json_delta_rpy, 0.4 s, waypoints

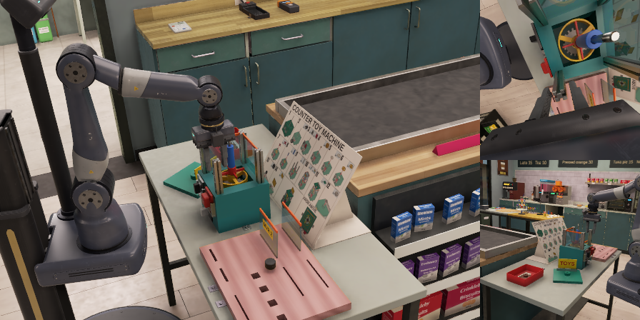R 416 -6 1007, 0 -1 -100, 97 24 0, 36. Base. Camera 376 -1390 1805, 7 87 -50, 99 -12 -7

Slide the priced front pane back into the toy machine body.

{"arm": {"position": {"x": -0.3, "y": -0.3, "z": 6.7}}, "base": {"forward": 0.1, "left": 0.1, "turn_left": 0.0}}
